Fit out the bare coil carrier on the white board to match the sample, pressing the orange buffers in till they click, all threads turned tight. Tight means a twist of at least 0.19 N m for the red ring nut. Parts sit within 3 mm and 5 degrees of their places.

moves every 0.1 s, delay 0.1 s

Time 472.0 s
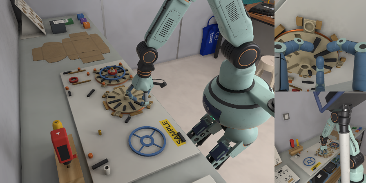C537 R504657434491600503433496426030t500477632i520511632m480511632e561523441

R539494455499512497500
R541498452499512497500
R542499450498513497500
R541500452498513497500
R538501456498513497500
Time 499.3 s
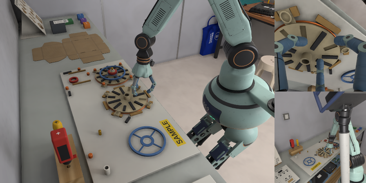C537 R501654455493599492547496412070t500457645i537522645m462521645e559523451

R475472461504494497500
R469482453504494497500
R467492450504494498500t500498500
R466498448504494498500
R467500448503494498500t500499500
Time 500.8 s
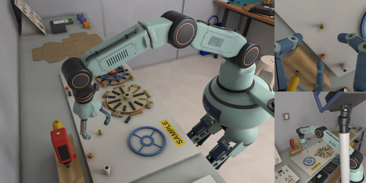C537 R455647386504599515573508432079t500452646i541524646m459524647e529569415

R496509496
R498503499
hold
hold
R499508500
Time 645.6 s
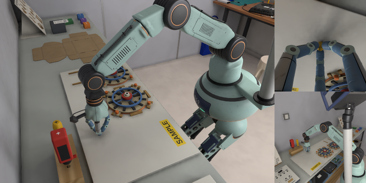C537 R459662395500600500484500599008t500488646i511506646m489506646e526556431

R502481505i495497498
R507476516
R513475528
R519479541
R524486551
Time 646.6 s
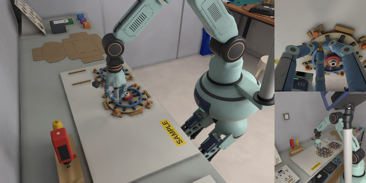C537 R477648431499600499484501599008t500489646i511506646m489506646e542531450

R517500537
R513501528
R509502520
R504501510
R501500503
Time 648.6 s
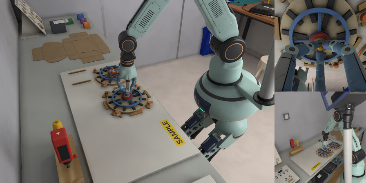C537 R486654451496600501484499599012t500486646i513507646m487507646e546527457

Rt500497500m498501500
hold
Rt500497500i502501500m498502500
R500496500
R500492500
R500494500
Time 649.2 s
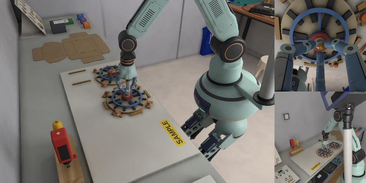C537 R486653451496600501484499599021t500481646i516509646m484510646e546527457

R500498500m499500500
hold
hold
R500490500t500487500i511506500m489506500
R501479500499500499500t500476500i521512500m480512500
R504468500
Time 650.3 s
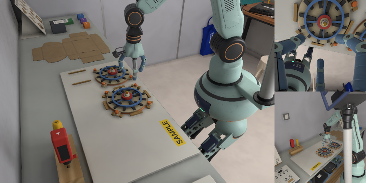C537 R496626452498600500484500599070t500457646i537521647m463522646e566516460

R544485507501500498500
R538495506
R529500504500500498500
R521501503
R512501502
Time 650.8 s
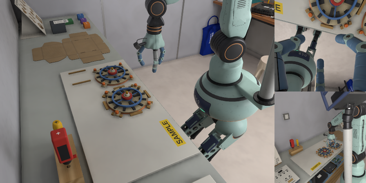C537 R517621455499600500484500599070t500457646i537521647m463522646e590511463

hold
hold
R500500500
hold
hold
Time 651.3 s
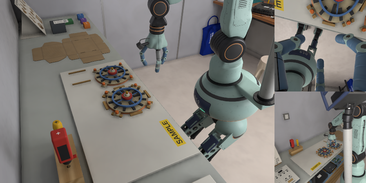C537 R518621455500600500484500599070t500457646i537521647m463522646e590510463

hold
hold
hold
hold
hold
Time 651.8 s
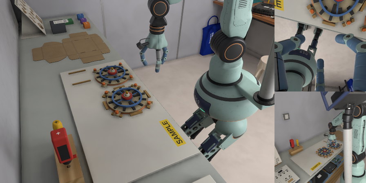C537 R518621455500600500484500599070t500457646i537521647m463522646e590510463

hold
hold
hold
hold
hold
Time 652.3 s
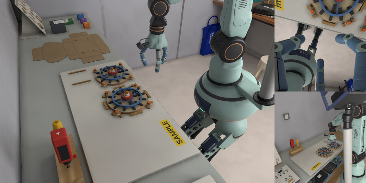C537 R518621455500600500484500599070t500457646i537521647m463522646e590510463

done
